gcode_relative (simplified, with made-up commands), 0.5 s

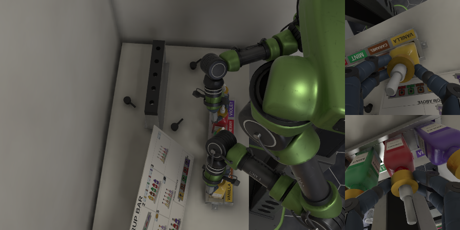R 200 -33 191, -29 -9 -95, -5 -99 11, 30, tips 0 -23 144, 12 23 146, -12 24 147. L 145 225 188, -20 -11 -97, 25 96 -16, 30, tips 0 24 144, 12 -24 146, -12 -23 146. Base. Camera 176 617 1548, 13 -39 -91, -96 -29 -1

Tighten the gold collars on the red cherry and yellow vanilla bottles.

T1 G91 G1 X1.2 Y-0.6 Z-0.7 A0.2 B0.3 C-21.5 S15.8
T1 M100 (thumb) 0.0 -9.1 2.6
T1 M100 (index) 0.0 6.6 1.6
T1 M100 (middle) 0.0 6.4 2.4
T2 G91 G1 X0.9 Y0.1 Z0.9 A0.4 B-0.1 C-24.1 S15.7
T2 M100 (thumb) 0.0 5.2 2.2
T2 M100 (index) 0.0 -5.2 1.5
T2 M100 (middle) 0.0 -4.0 1.3
